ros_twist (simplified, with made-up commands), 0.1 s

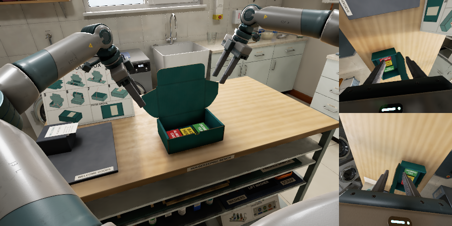R 758 -185 224, 18 35 -92, -98 -6 -21, 50. L 706 173 211, 20 -39 -90, 98 6 19, 74. Base. Camera 17 220 539, 84 -20 -51, -26 -97 -5

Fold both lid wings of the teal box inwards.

right_twist: {linear: {x: 0.007, y: -0.008, z: -0.006}, angular: {x: 0.00, y: 0.00, z: 0.00}}
right_gripper: {position: 0.050}
left_twist: {linear: {x: 0.017, y: -0.008, z: -0.008}, angular: {x: -0.04, y: 0.01, z: 0.02}}
left_gripper: {position: 0.071}
cmd_vel: {linear: {x: 0.000, y: 0.000}, angular: {z: 0.00}}
